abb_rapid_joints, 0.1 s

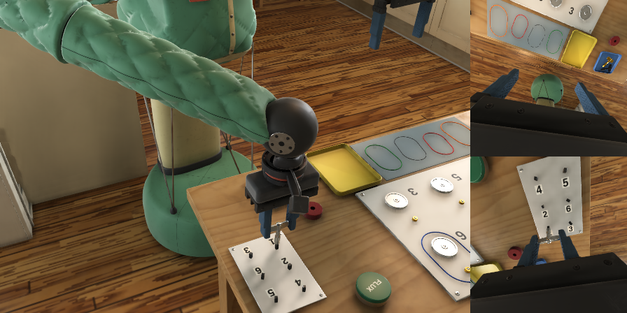R joints 109 38 -120 89 -75 72 -130, 877 -240 63, -1 0 -100, -10 -100 0, 39. L joints 106 43 -89 109 104 -97 67, 715 140 274, 0 0 -100, 0 -100 0, 110. Torso joints 550. Camera 1303 -559 628, -69 38 -61, 48 88 0
T_ROB_R: MoveAbsJ [108.5,37.8,-120.3,88.5,-74.5,72.2,-129.9], vmax, fine, tool0;
T_ROB_R: g_MoveTo 38.8;
T_ROB_L: MoveAbsJ [105.8,42.6,-88.7,108.6,104.5,-97.4,67.1], vmax, fine, tool0;
T_ROB_L: g_MoveTo 110.0;
Set_torso [549.7];

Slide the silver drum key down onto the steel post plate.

T_ROB_R: MoveAbsJ [108.8,37.8,-120.1,88.4,-74.3,72.7,-130.0], vmax, fine, tool0;
T_ROB_R: g_MoveTo 28.8;
